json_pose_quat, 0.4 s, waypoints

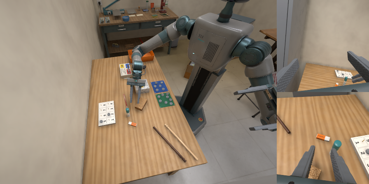R 642 -115 129, 50 48 -72, 69 -72 -1, 42. L 457 379 452, 86 -50 -7, -45 -83 34, 128. Base. Camera 932 338 864, -38 -53 -76, -80 61 -2
{"right": {"position": [0.642, -0.115, 0.129], "rotation": [0.141, -0.862, -0.345, -0.344], "gripper": 0.042}, "left": {"position": [0.457, 0.379, 0.452], "rotation": [0.289, 0.729, -0.062, 0.617], "gripper": 0.128}, "base": [0.000, 0.000, 0.000]}

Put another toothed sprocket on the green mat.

{"right": {"position": [0.789, -0.187, 0.144], "rotation": [0.080, -0.906, -0.198, -0.366]}, "left": {"rotation": [0.289, 0.729, -0.063, 0.617]}}
